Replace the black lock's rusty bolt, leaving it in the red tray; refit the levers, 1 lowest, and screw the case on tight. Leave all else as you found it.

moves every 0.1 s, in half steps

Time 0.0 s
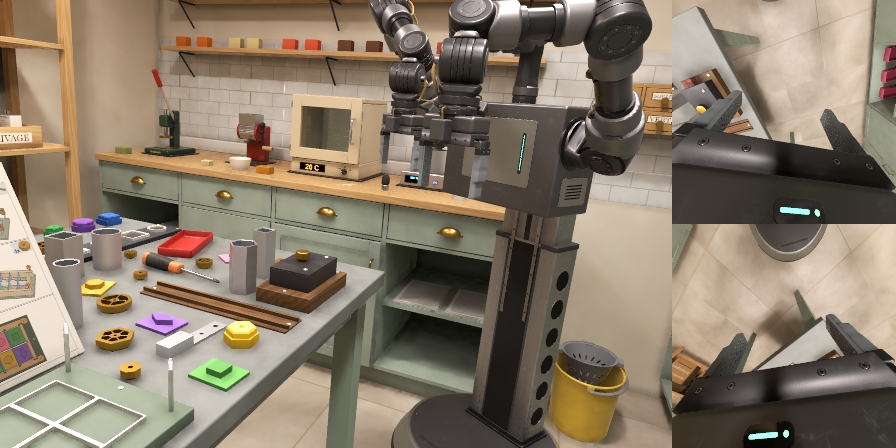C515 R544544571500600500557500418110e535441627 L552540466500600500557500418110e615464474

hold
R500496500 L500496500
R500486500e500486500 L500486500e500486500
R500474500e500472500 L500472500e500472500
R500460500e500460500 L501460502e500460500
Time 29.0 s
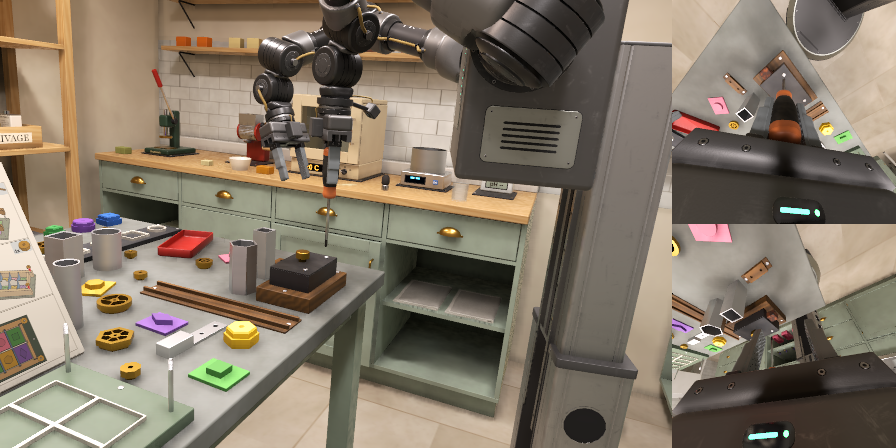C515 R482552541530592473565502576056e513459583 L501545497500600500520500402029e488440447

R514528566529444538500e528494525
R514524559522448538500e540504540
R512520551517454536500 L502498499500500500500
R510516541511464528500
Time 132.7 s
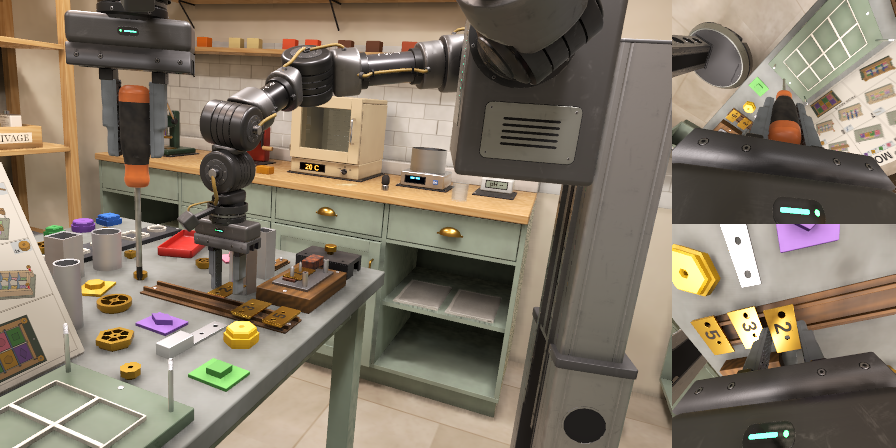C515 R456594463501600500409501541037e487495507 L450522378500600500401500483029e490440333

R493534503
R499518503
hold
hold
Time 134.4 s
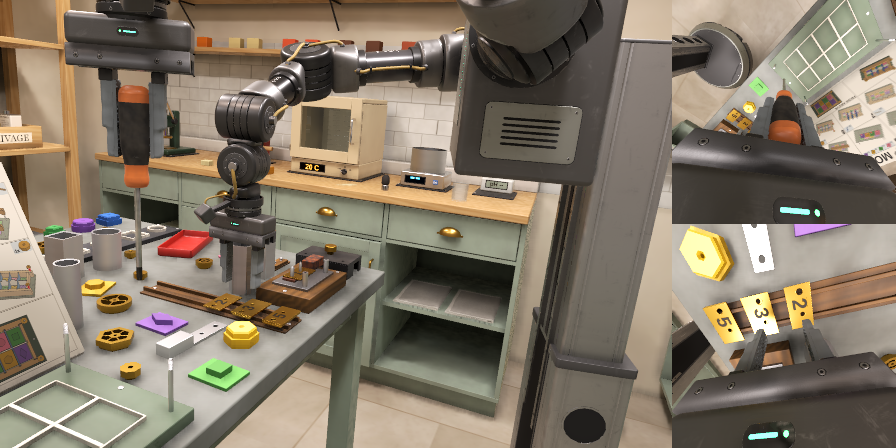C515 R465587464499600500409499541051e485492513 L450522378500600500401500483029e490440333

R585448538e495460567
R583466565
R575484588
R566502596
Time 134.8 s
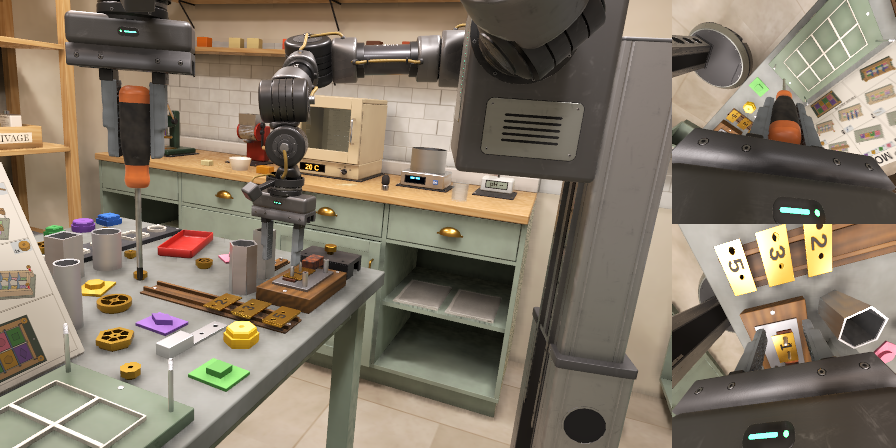C515 R482581478499600500409499541051e485486530 L451522378500600500401500483029e490440333

R551518583
R538532556
R520542528
R508542510
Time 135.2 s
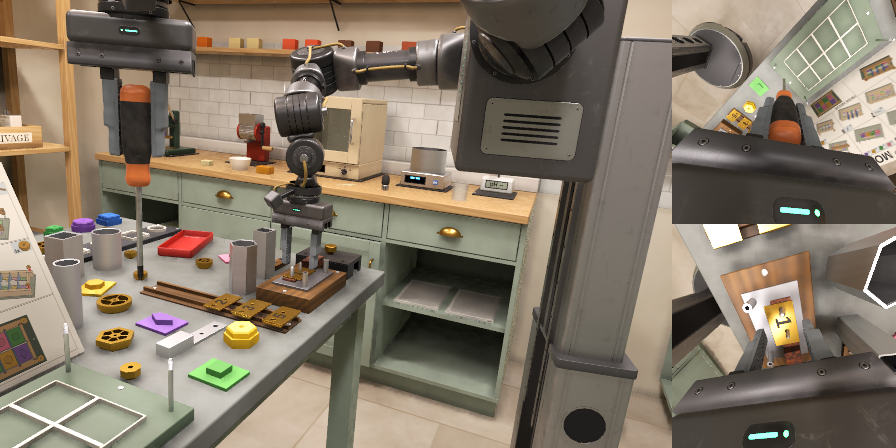C515 R488588488500600500409500541051e488490542 L451522378500600500401500483029e490440333

R501532502
R501518502
R501506502
hold
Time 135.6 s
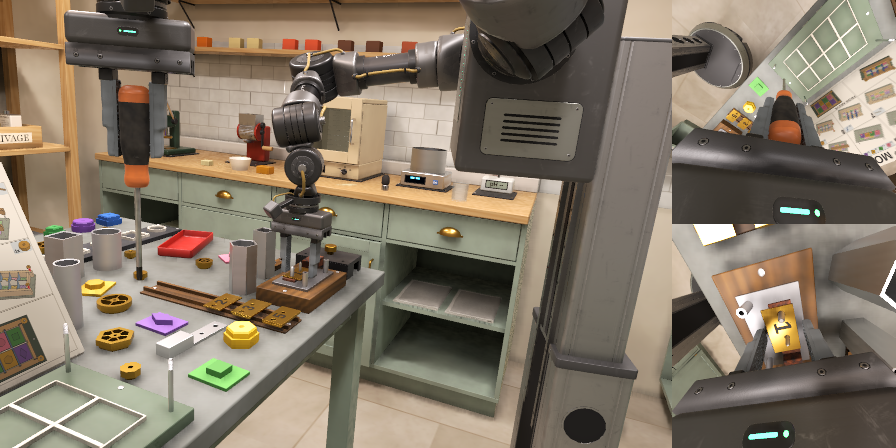C515 R488591489500600500409500541051e488494542 L450522378500600500401500483029e490440333

hold
R499500498
hold
R500500500500500500460
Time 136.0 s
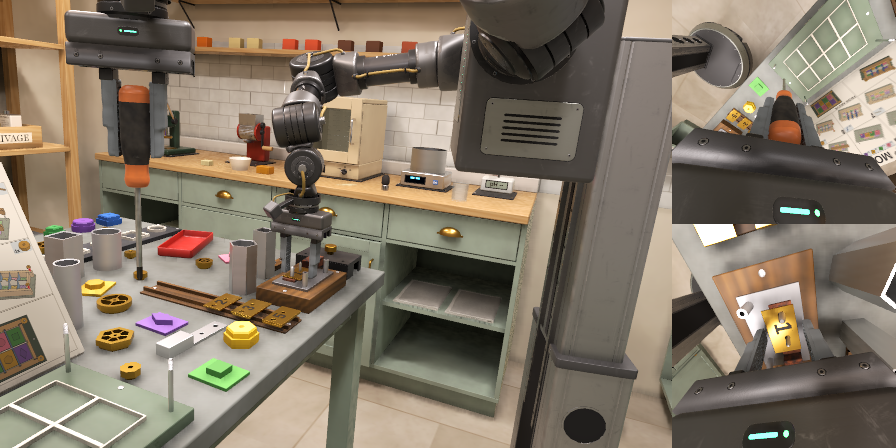C515 R488591488500600500409500541051e488494542 L450522378500600500401500483029e490440333

R501500502500500500460
R501500502500500500460
R501500502500500500460
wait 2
R500496500
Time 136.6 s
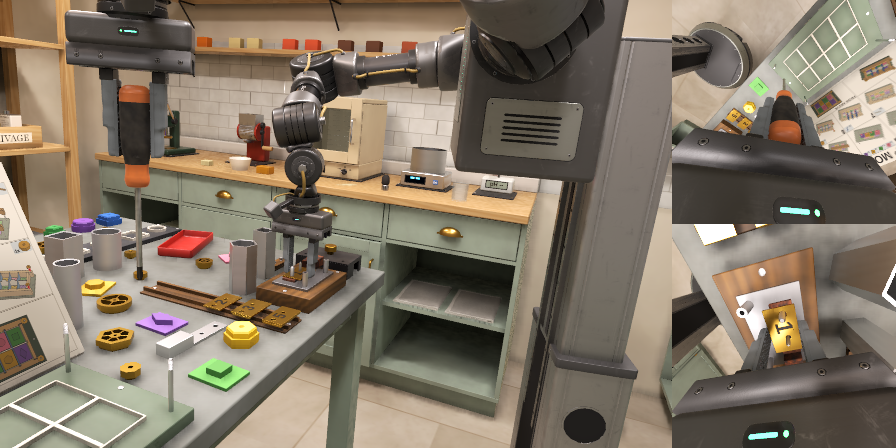C515 R488591488500600500409500541040e488494542 L450522378500600500401500483029e490440333

R500492500
R500484500
R500476500
R499468498
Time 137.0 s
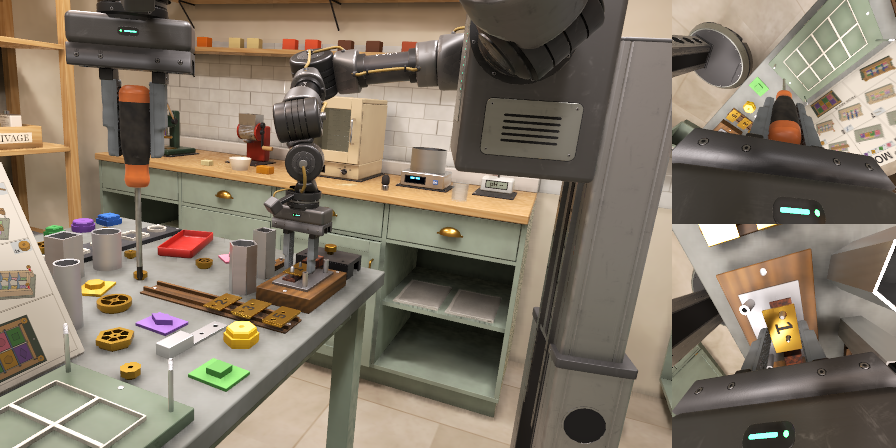C515 R488588488500600500409500541040e488492542 L450522378500600500401500483029e490440333

R497462499
R489460485
R477466464
R459480432
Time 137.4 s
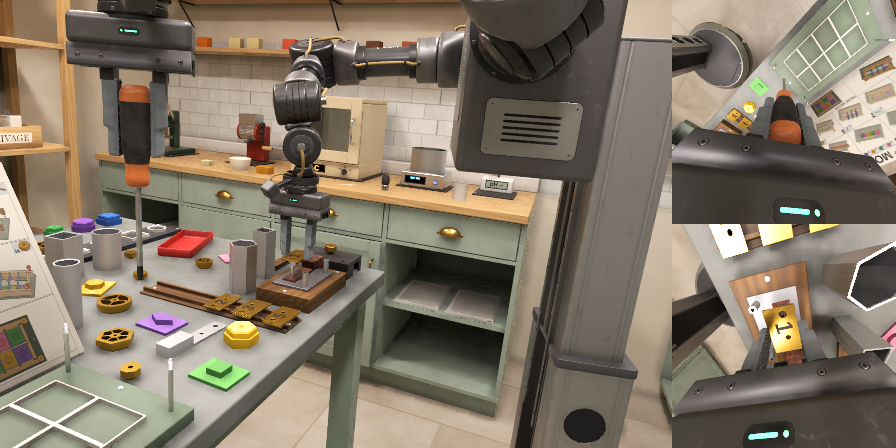C515 R486581485500600500409500541040e487486540 L451522378500600500401500483029e490440333

R439494404
R419512399
R407526417
R402542447
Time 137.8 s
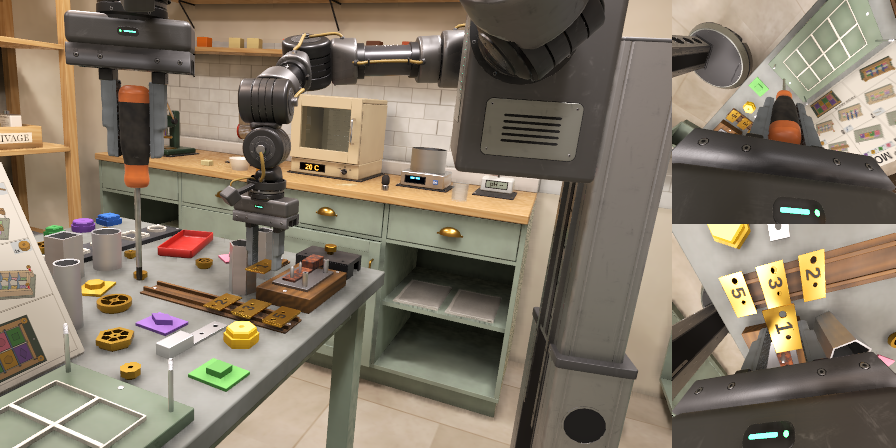C515 R471582466501600501409501541040e485488519 L450522377500600500401500483029e490440333

R407556478
R428562499
R458558504
R484544502
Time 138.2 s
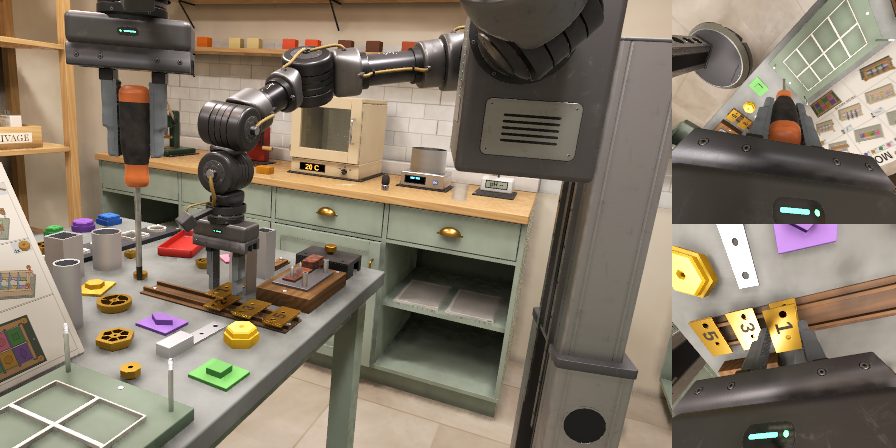C515 R456594463501600500409501541040e487495507 L450522378500600500401500483029e490440333

R496528502
R499512503
R501504502
hold
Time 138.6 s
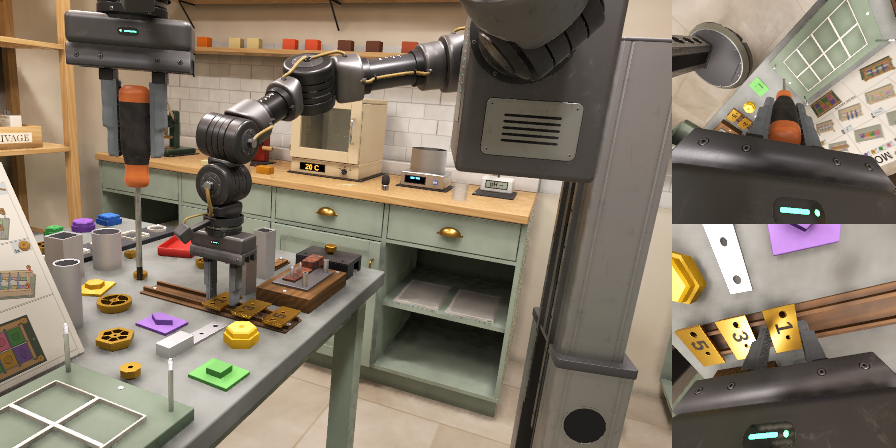C515 R455598463500600500409500541040e488498506 L451522378500600500401500483029e490440333

hold
hold
R501500502500500500510
R501500502500500500507
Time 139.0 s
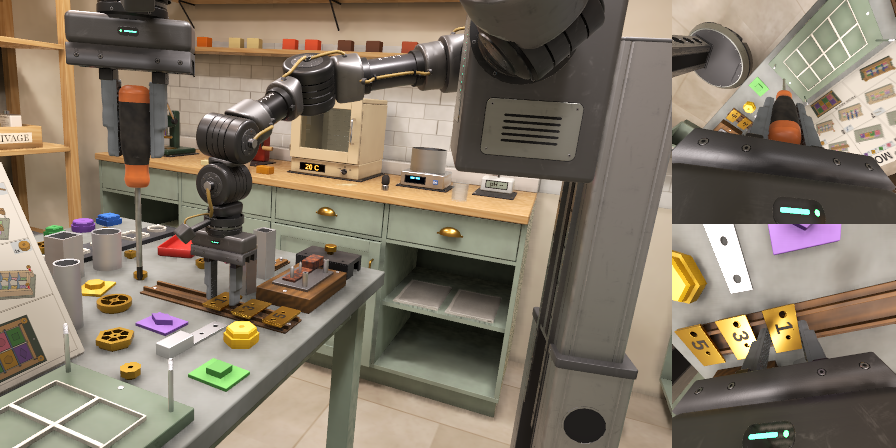C515 R455598464500600500409500541046e487498506 L450522378500600500401500483029e490440333

hold
hold
R502496499
R504490500
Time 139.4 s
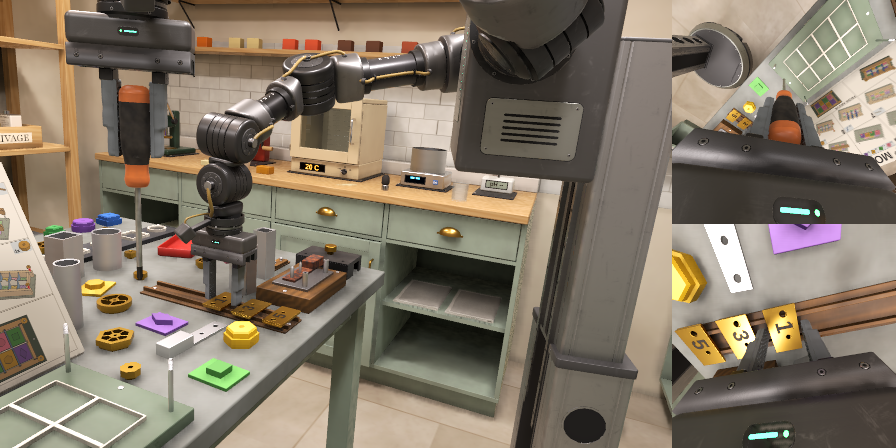C515 R456597463500600500409500541047e487498506 L450522378500600500401500483029e490440333

R515472500
R537454500
R562440505
R583436518e490454565
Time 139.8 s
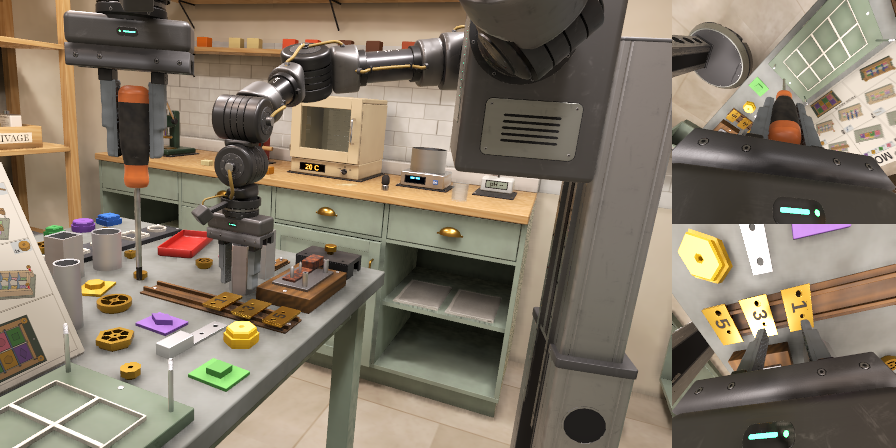C515 R465587464500600500409500541047e486492513 L450522378500600500401500483029e490440333

R589446543e494458580
R584466573
R573482599
R570496618
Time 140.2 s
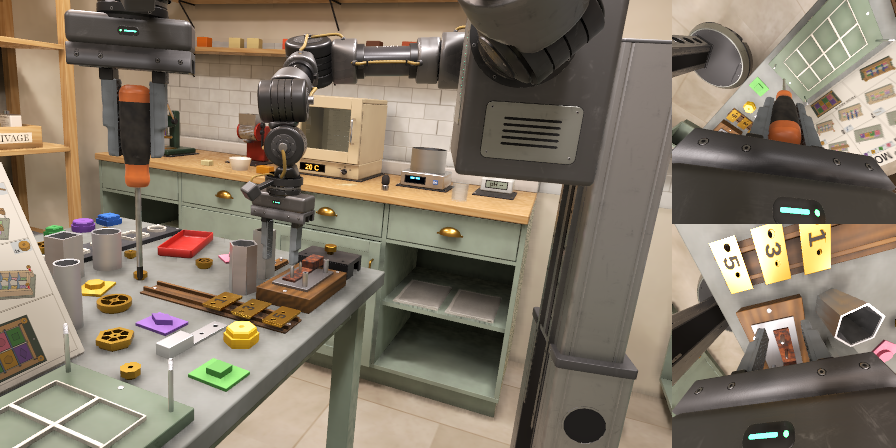C515 R481581480499600500409499541047e485486531 L451522378500600500401500483029e490440333

R567502621
R566506618
R554516595
R537530565
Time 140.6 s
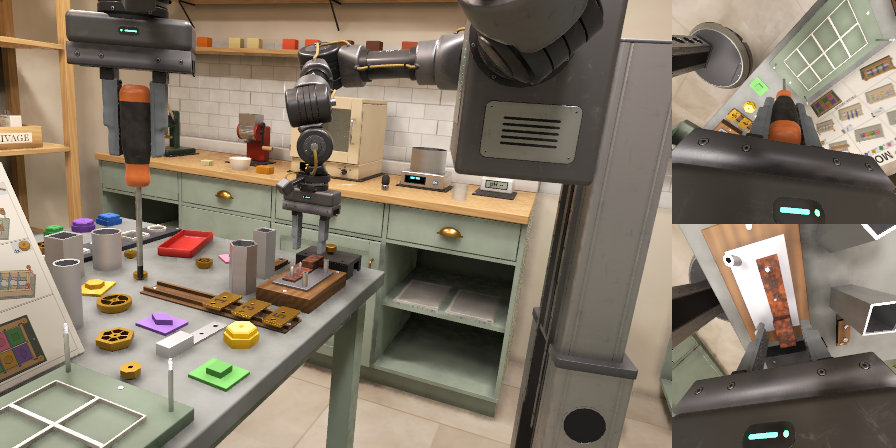C515 R493583502500600500409500541047e492487555 L451522378500600500401500483029e490440333

R521538535
R506540515
R499532503
R500522500
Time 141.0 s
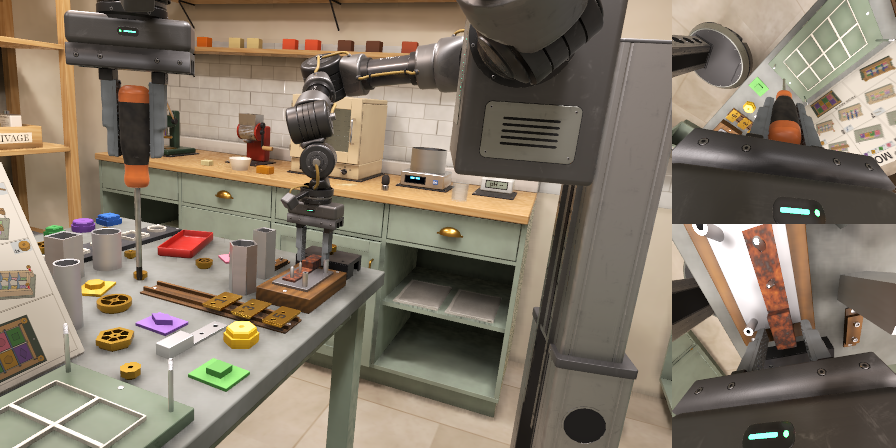C515 R494590505500600500409500541047e494493559 L450522378500600500401500483029e490440333

R502512499
hold
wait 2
R500500500500500500460
R501500502500500500460
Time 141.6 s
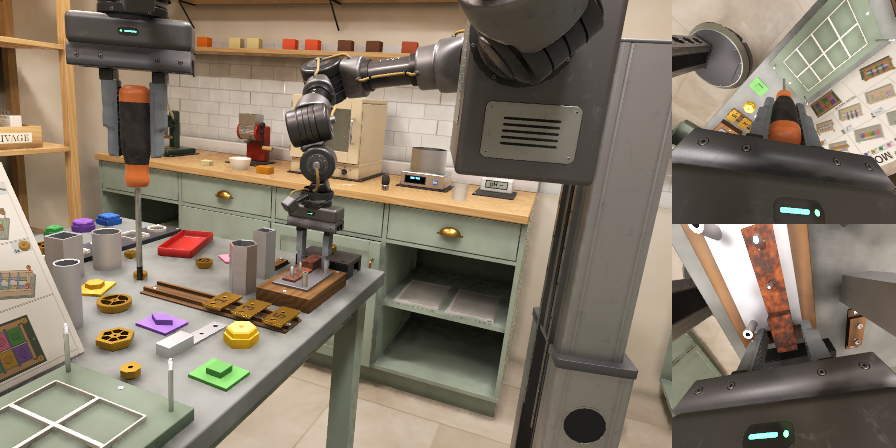C515 R495591505500600500409500541047e494495558 L450522378500600500401500483029e490440333

R501500502500500500460
R501500502500500500460
R500500500500500500470
hold
R500498500
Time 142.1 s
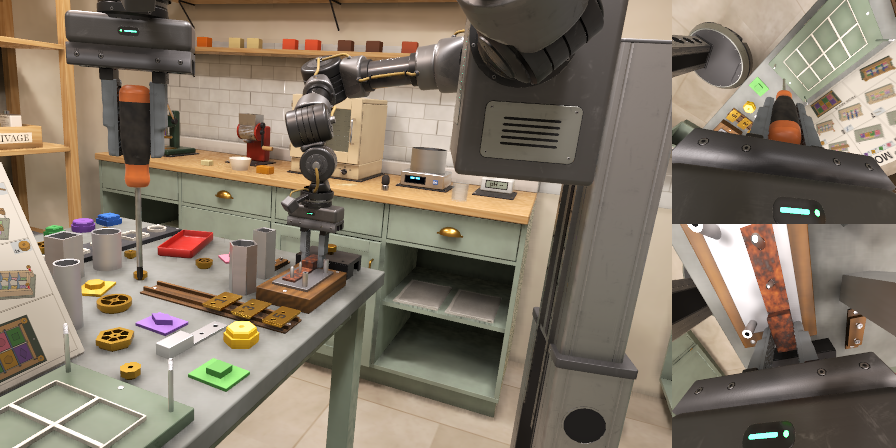C515 R495591505500600500409500541028e494495559 L450522378500600500401500483029e490440333

R500494500
R500488500
R500476500e497476503
R500466500e496468502
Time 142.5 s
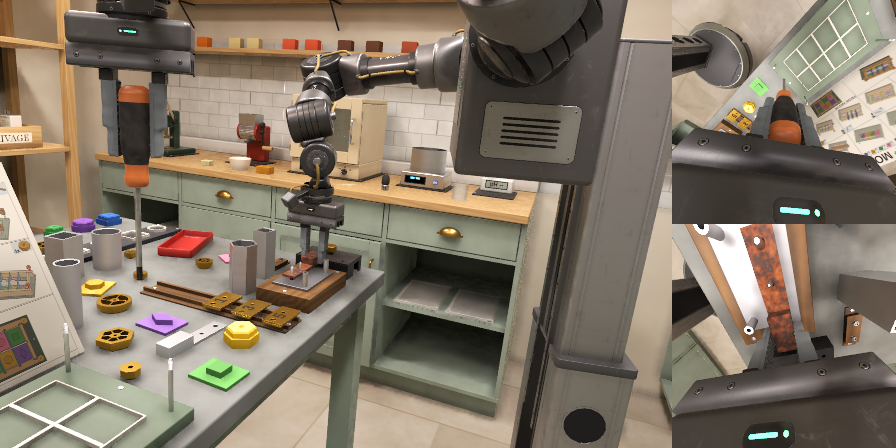C515 R495588505500600500409500541028e494493559 L450522378500600500401500483029e490440333

R500450500e496456502
R502440499
R502426499
R500422500
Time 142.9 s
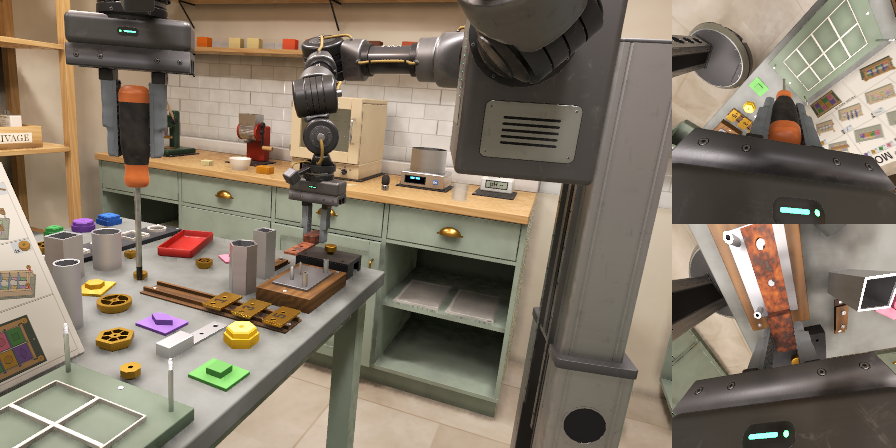C515 R495575505500600500409500541028e493483559 L450522378500600500401500483029e490440333

R500434500e501432497
R500454500e501438491
R500476500e501460497
Re501482497
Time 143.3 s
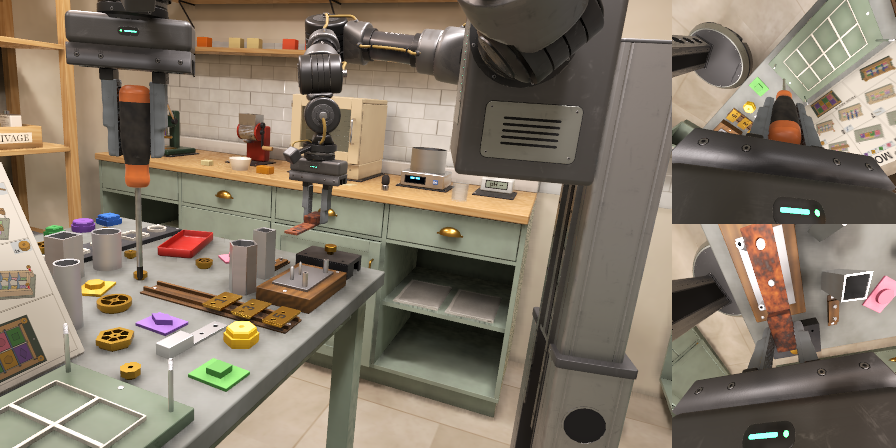C515 R495567505500600500409500541028e493471559 L451522378500600500401500483029e490440333

hold
hold
hold
B500500504
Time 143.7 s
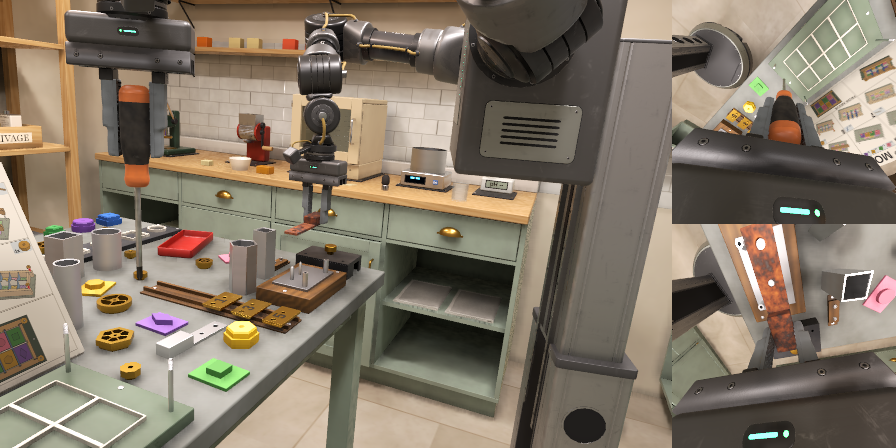C515 R495568505500600500409500541028e493470558 L450522378500600500401500483029e490440333

B500500515
B500500531
R500498496 L502500495 B500500547
B500500558
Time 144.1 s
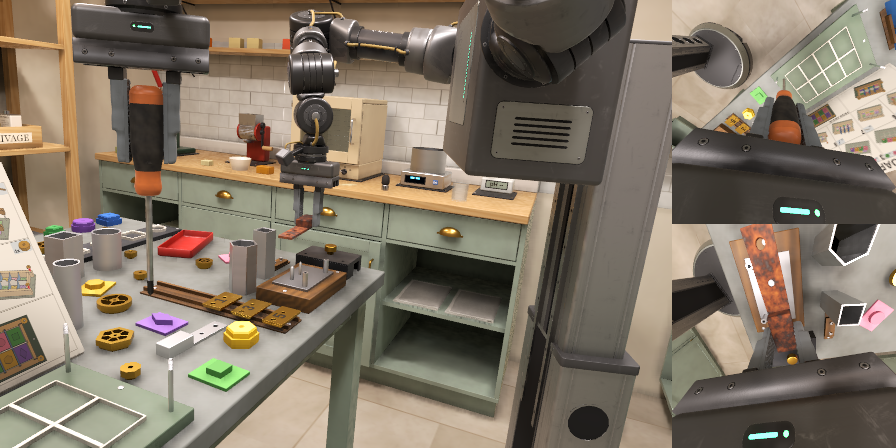C515 R489568496500600500405500531028e485471551 L459522365500600499404500473029e500440326

R501496493 B500500567
L503498497 B500500571
B500500570
R501498502498500501500 B500500565
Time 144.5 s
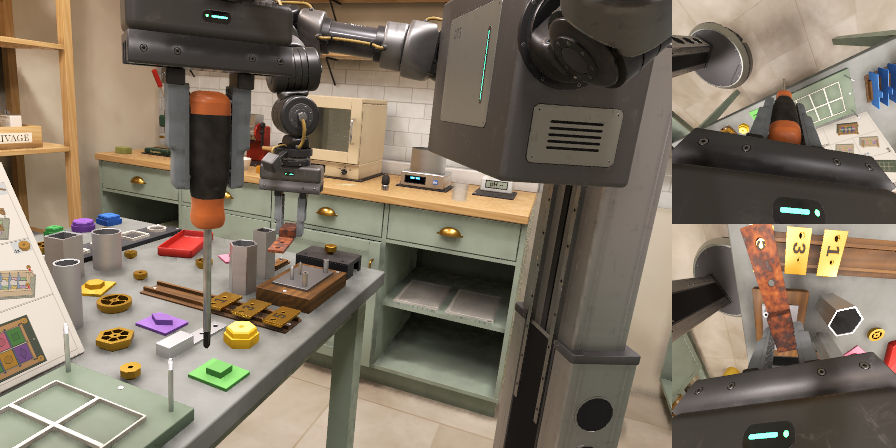C515 R483568475500600500401500511028e467470528 L480522340500600500411500453029e528440312

B500500558
B500500547
B500500532
L499500503 B500500516
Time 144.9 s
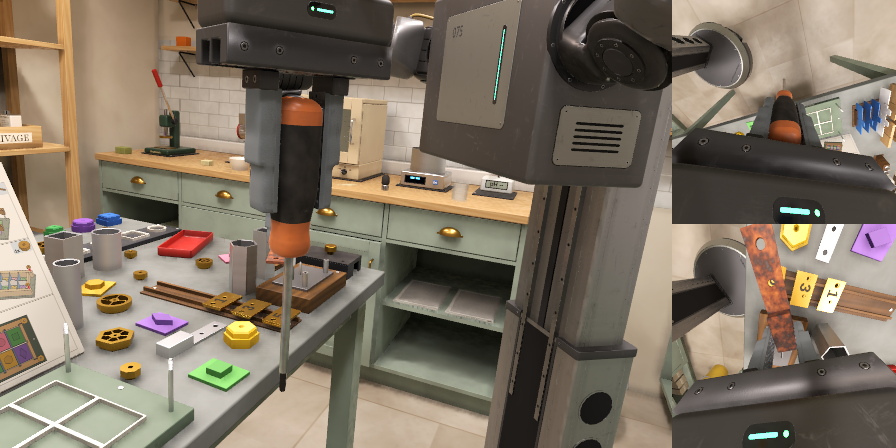C515 R481568462500600500400500498028e457471511 L495522328500600500418500443029e549440305

R500498506 L496498506
hold
L498498505
R500498500
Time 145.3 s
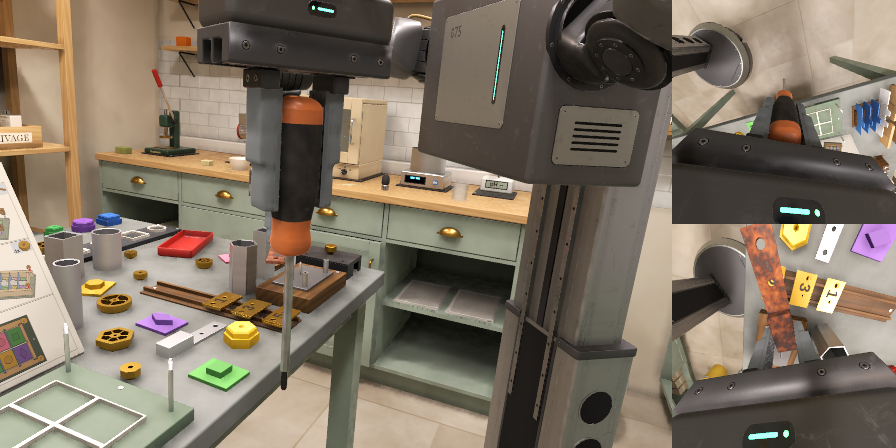C515 R481568463500600500400500498028e457471511 L494522329500600499418500443029e549440305

hold
hold
hold
hold
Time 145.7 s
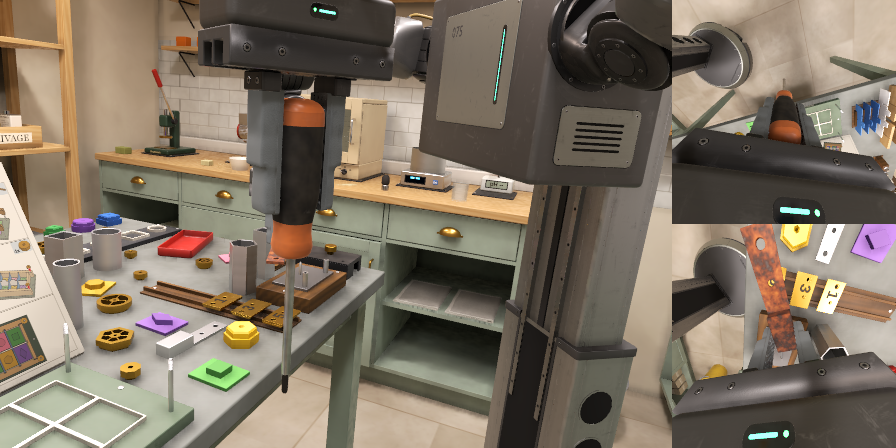C515 R481568462500600500400500498028e457471511 L494522328500600500418500443029e549440305

R488498518
R475500539
R455502568500502500500
R436504596500504500500
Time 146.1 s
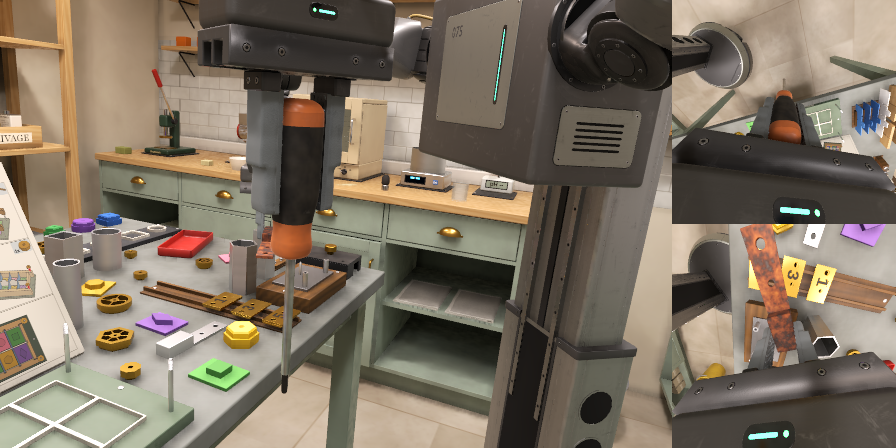C515 R474568472500600500400500499028e457471520 L494522328500600500418500443029e549440305

R422504614
R417506625498504501500e536496634
R417506623
R418504620501504502500
